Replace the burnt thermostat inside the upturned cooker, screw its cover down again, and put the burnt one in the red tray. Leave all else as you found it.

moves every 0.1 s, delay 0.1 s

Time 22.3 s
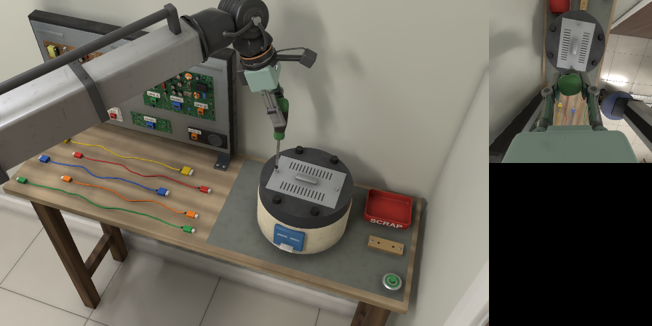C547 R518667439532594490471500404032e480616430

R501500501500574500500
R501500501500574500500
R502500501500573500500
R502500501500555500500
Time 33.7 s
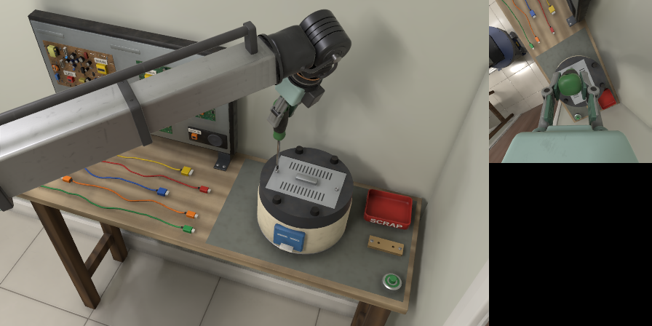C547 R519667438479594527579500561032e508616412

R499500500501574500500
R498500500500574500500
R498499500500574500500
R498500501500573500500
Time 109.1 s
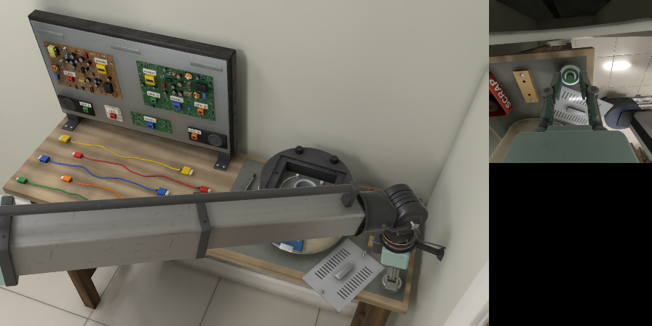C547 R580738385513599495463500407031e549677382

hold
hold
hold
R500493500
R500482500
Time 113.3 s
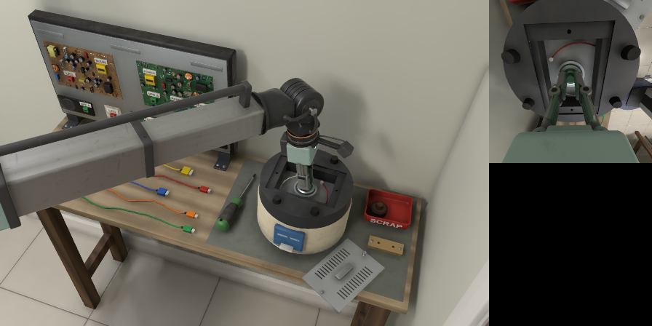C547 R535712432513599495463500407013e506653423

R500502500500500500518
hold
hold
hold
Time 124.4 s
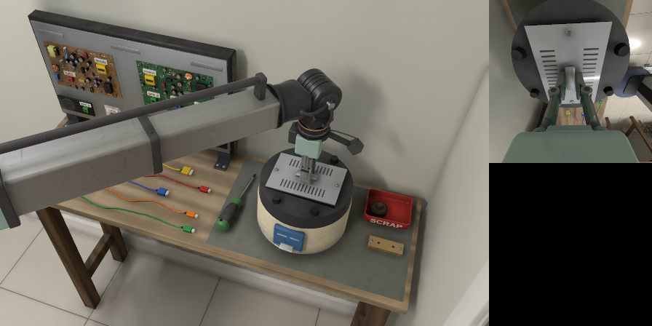C547 R535705432500600500462500408015e513647421

R500498500
hold
hold
R500501500
hold
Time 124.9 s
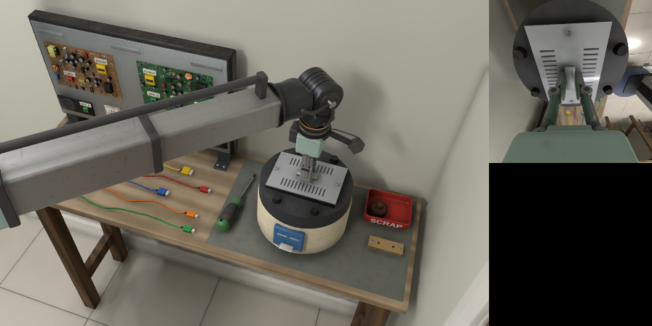C547 R535705432500600500462500408015e513646420

hold
hold
R500499499500500502500
R500499499501500503500
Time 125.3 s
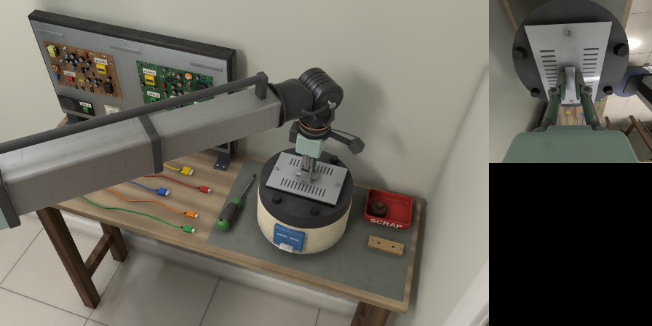C547 R535705432500600500462500408015e513646420

R500499499501500503500
R500500500
R500500500500500501500
hold
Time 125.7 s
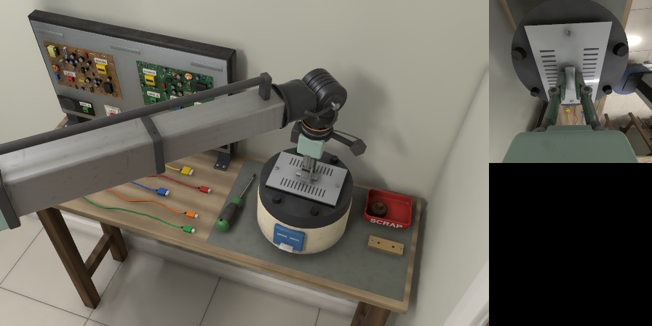C547 R535705432497600501462500408015e515646420

hold
R500500500
R500501501
R500503501
R500504501
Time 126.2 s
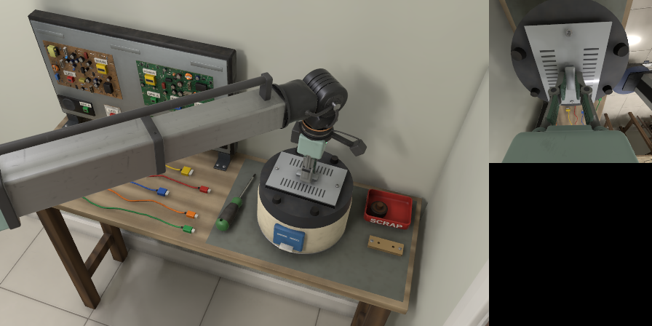C547 R535705432497600501462499408015e515646420

R500505500
hold
hold
hold
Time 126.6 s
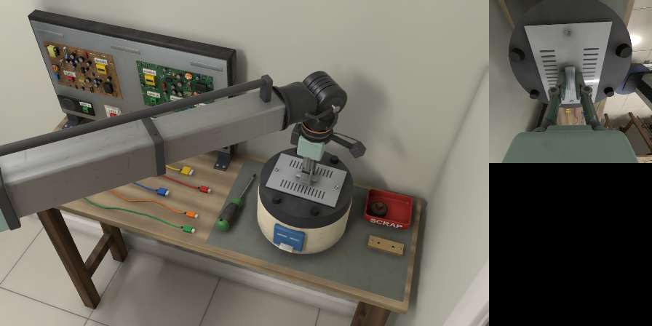C547 R535707432497600501462499408015e515648420

R500500500
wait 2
R499500500
R499500500500501500500
R499501500
hold
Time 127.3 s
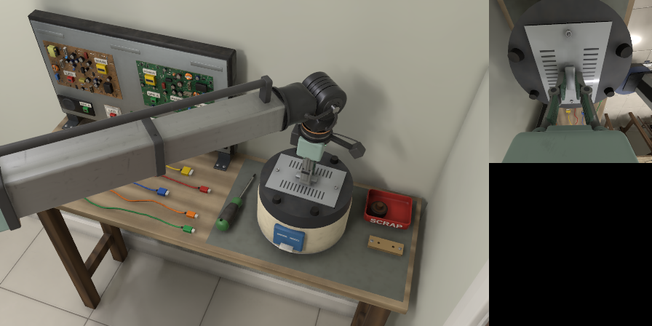C547 R535707432497600501461499408015e515648420

R500502499
hold
hold
hold
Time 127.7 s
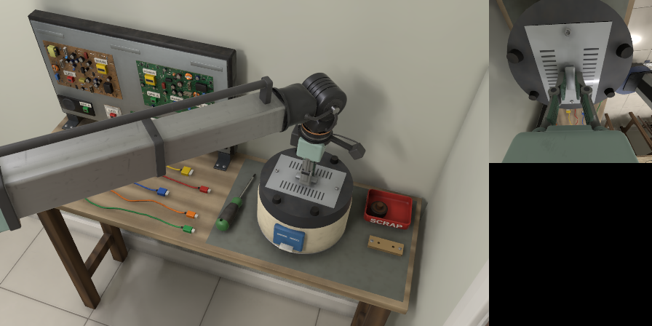C547 R535708432496600501461499408015e515649420

R500501500
hold
R500502500
hold
R500502500
hold
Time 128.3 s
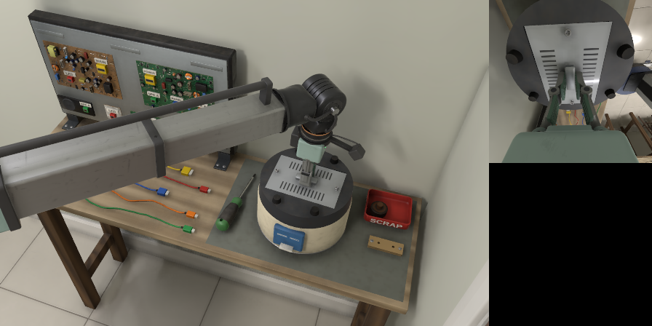C547 R535708432497600501461499408015e515649420

hold
R500502500500500500539
hold
hold
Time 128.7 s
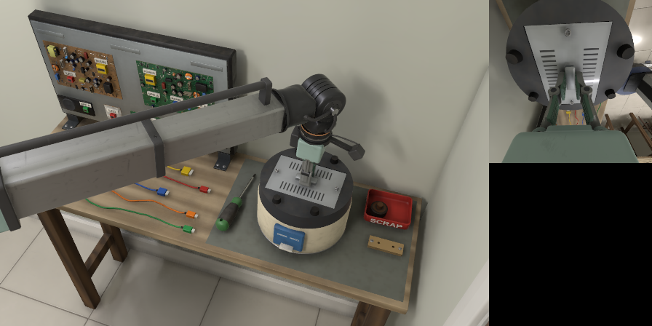C547 R535708432497600501461499408020e515649420

R500500500
hold
hold
R499494500501500501500
R498484500502501501500
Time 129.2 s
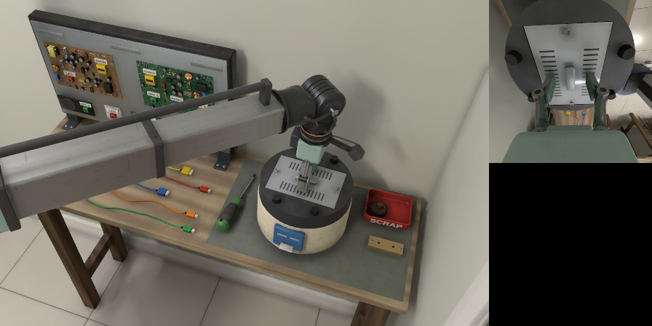C547 R535709432497600501461499408054e515650420

R490477499508504502500
R475477497516509504500
R458483494525515506500
R444489492532522508500
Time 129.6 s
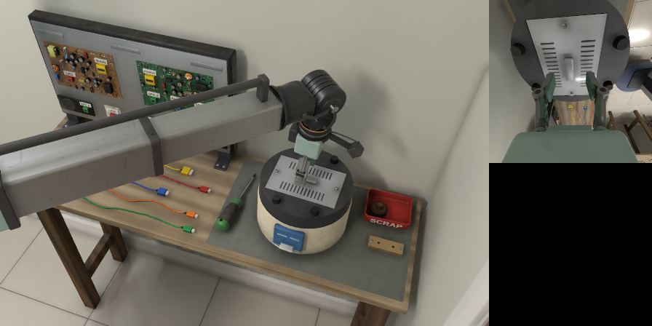C547 R532703432495600509457506410054e513644416

R437494490535527510500
R433497490534529512500
R434502490534530513500
R435508490535533515500
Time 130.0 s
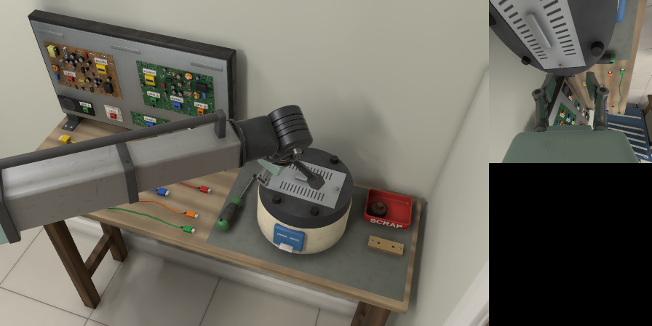C547 R512700429494589546433531432054e493647393

R441519491536536517500
R452531492536539520500
R466543494534541521500
R480554496530542522500
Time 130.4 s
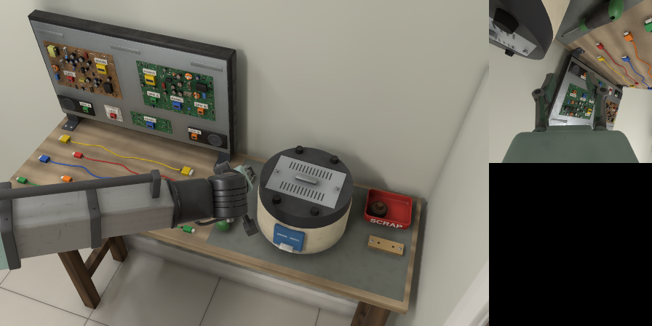C547 R492705426506562578409535479054e466664374

R491558497524540522500
R498555498518535520500
R500546498512526516500
R500537499506516510500
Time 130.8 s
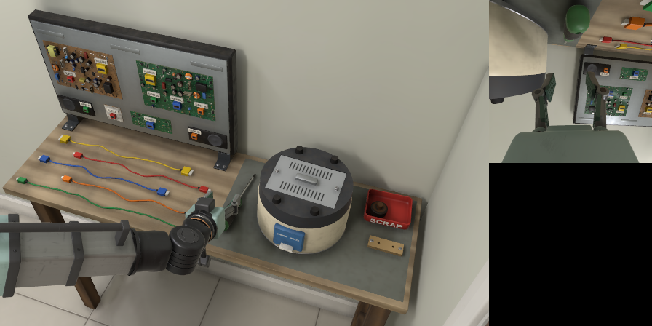C547 R487724426532540586405510531054e448689369

R500526499
R500516500
hold
hold
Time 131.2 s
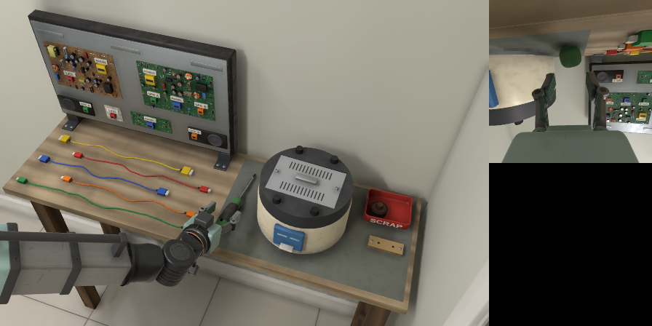C547 R487734425541539583410500545054e444699371

hold
R502508506
R503517510
R504523511
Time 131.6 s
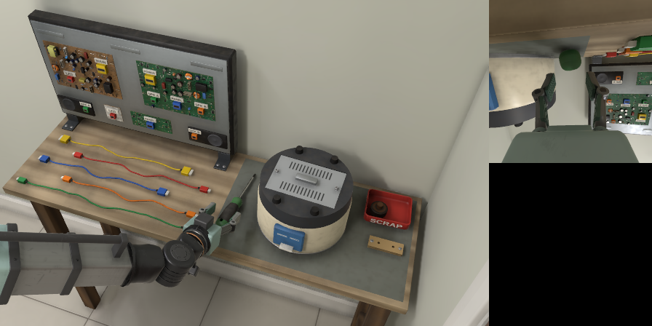C547 R487735426541539583410500544054e444700371

R503522508
R501515504
hold
hold
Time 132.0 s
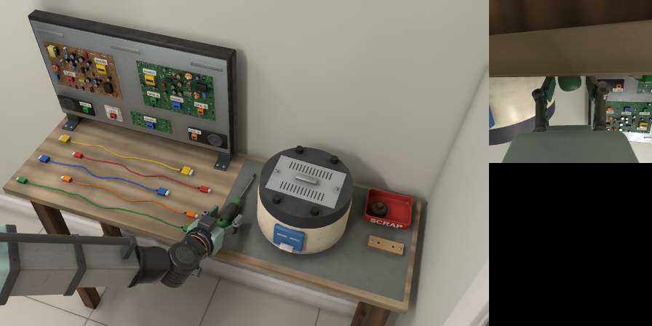C547 R488742429541539583410500544054e446706374

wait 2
R500500500500500500460
R500500500500500500460
R500500500500500500460
R500500500500500500460
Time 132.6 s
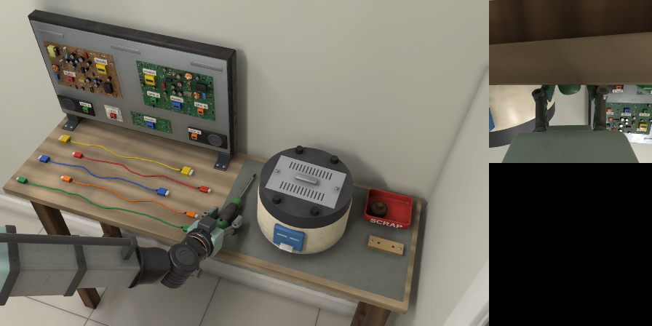C547 R488743429541539583410500544051e446707374

R500500500500500500467
hold
R500494500
R500484500
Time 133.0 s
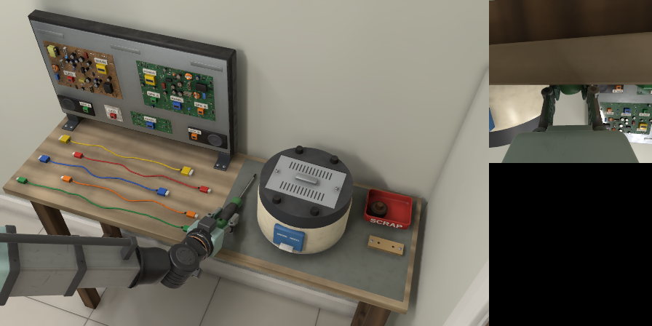C547 R488743429541539583410500544032e446707374

R500470500
R500457500
R500446500
R500438499
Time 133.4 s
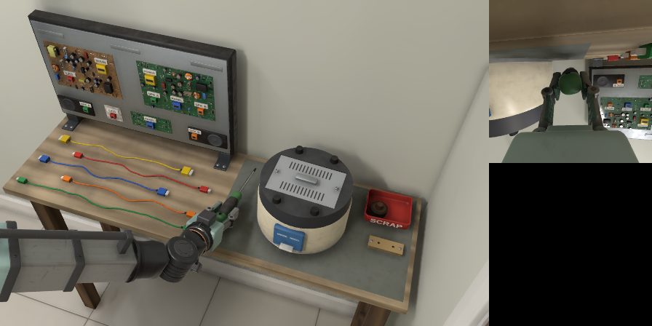C547 R488735429541539582410500544032e445699374

R502434495500500499500
R506433489500499498500
R515442483496492491500
R528457480490481478500
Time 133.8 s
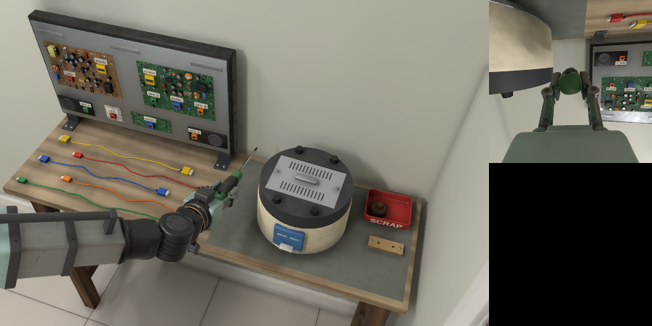C547 R489713427541540582410501544032e444681372

R540470481483471466500
R548475484480464458500
R549472488480461455500
R548469493481460454500
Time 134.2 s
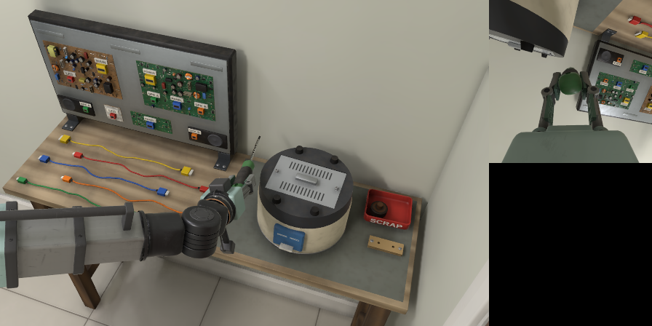C547 R500700421530543585408535515032e460669366

R545466498483459454500
R542464504484458455500
R538462508485457455500
R533462513487456456500
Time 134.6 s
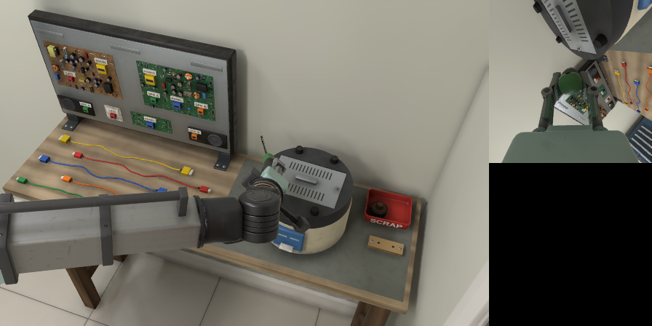C547 R515690419513551585443574465032e484657365

R527462516488455457500
R522463519489454458500
R516465521490452459500
R511467523491450460500
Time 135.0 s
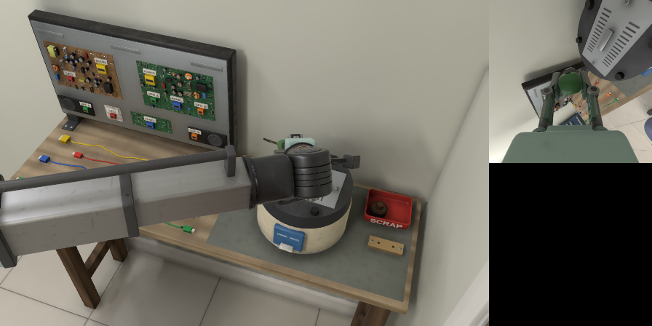C547 R526677424498562579510579439032e503641373

R505471523493449462500
R500474524494448463500
R495477522494447465500
R491480521495445468500
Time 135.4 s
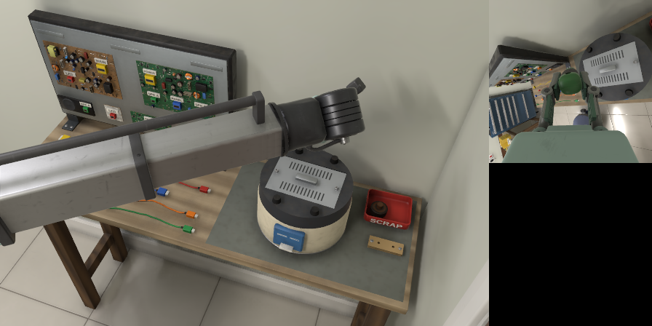C547 R528667432485573566573553457032e513626386

R488484518495443470500
R486488516496442473500
R485491513497441476500
R484494510497440479500
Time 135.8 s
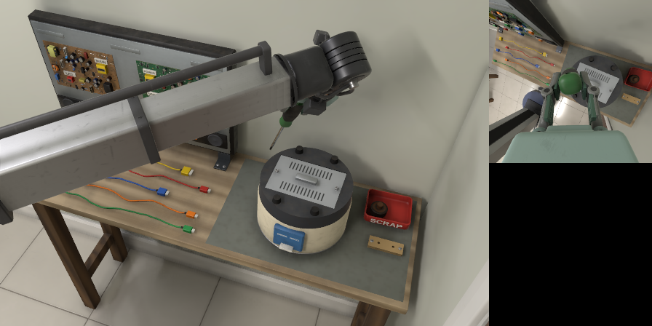C547 R525661438476585548597520513032e515615402

R487496506498439482500
R490499501499437486500
R495502497499438490500
R499506494499441494500
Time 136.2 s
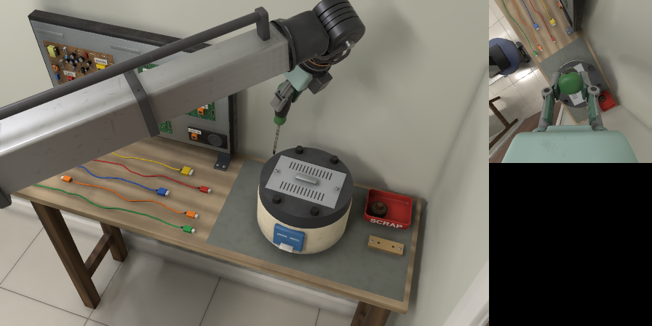C547 R520659441470592526568502573032e515610415

R500508494500449496500
R499508496500458498500
R499510498500471499500
R499513500500484499500
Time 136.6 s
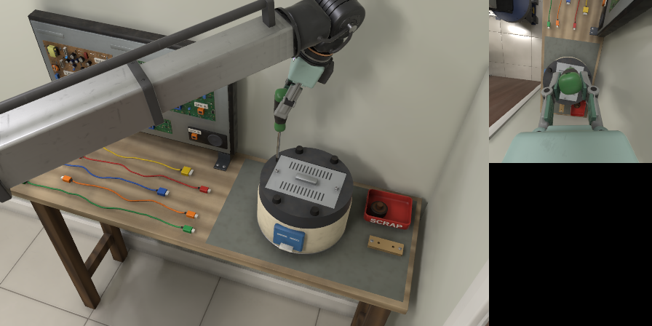C547 R520662439466594505512500599032e517611425

R500513500
R500509500
hold
hold
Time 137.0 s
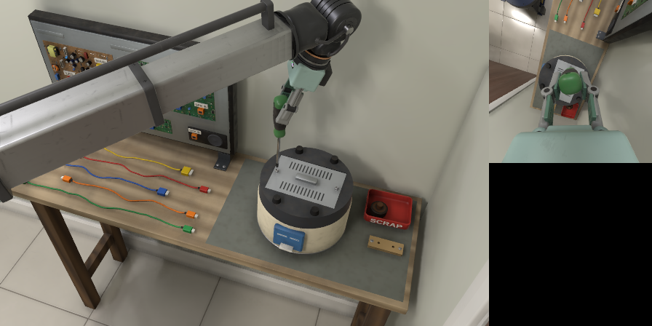C547 R520666439467594500498500600032e517614427

hold
hold
R500504499
R499507499
R499510499
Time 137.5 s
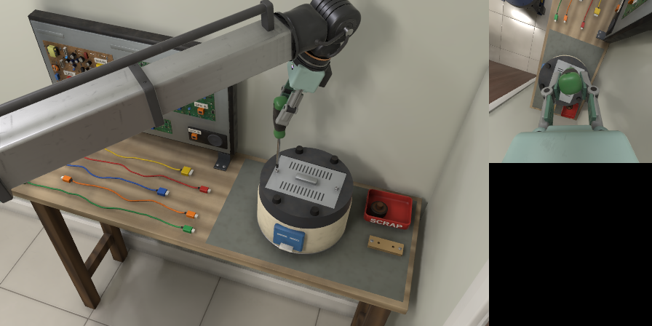C547 R520666439467594500498500600032e517615427

R500509500501504500500
R499506499500524499500
R499505498500548500500
R498505499500566500500
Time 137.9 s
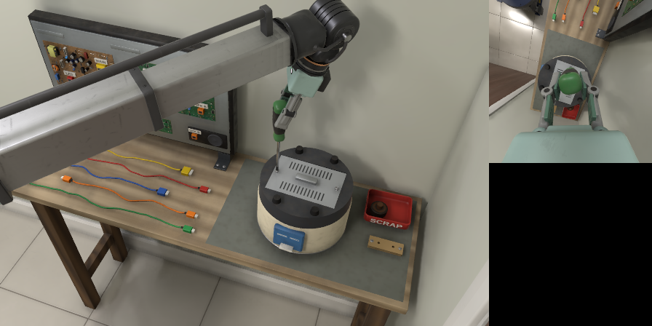C547 R519668438467594503505499600032e516617425

R499505499500574501500
R499505499500576501500
R499505500500576501500
R498504500500576501500
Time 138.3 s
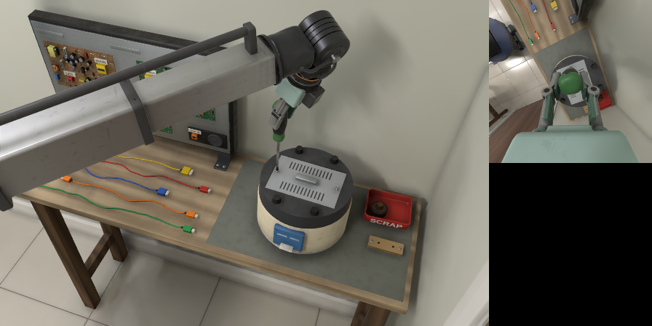C547 R519668438479594525575498567032e509617413

R498504500500576501500
R499504500500576501500
R499504500500574501500
R499504501500572501500
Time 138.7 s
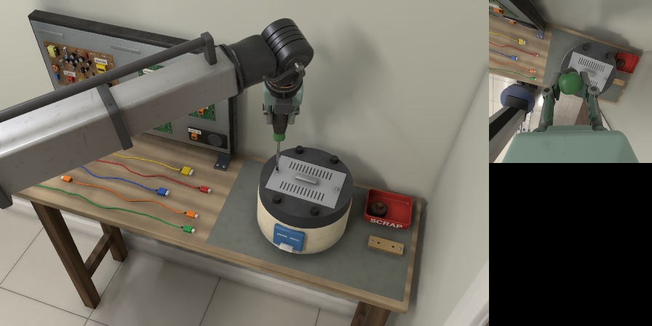C547 R518669438506594533599498486032e493617408

R499504501500571501500
R499504501500570501500
R500504501500570501500
R500504501500570501500
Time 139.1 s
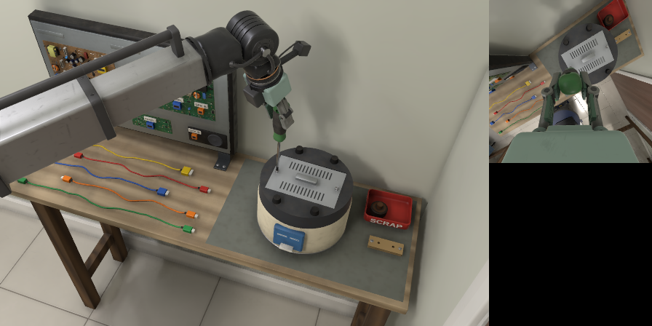C547 R518669438528594518557499418032e481617415

R500504502500571501500
R500504501500573501500
R501504501500574501500
R501504501500576501500
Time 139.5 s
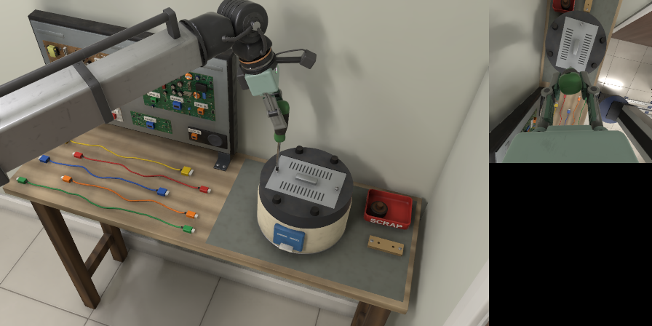C547 R518669439532594492479499402032e479617429

R501504501500576501500
R501504501500577500500
R502504501500577500500
R502504500500577501500
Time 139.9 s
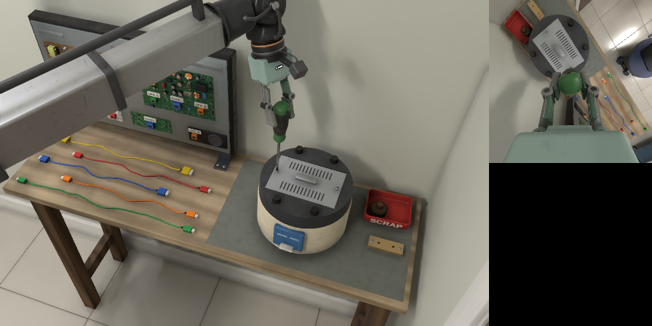C547 R518669439515594471412500453032e490617441

R503504501500576501500
R502504501500565501500
R501504501499542500500
hold
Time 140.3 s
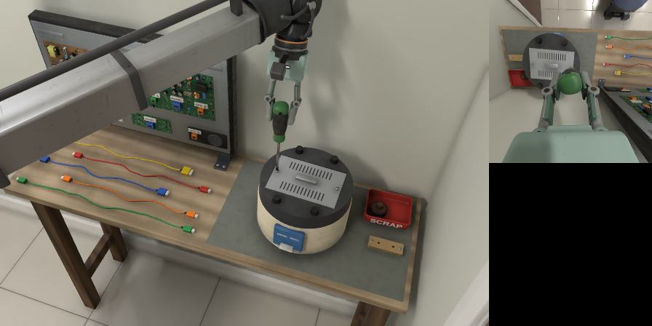C547 R519669439488595470407499536032e505617443

R500504500500507500500
hold
hold
R500499501500495500500
